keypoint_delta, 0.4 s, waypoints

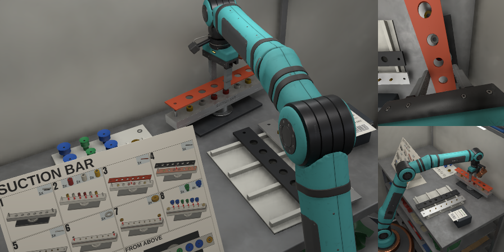R 62 727 1231, 0 100 0, -61 0 79, 55. Base. Camera 849, -3 59 81, 100 4 0

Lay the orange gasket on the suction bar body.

R500508500494500508506500492 B500500500
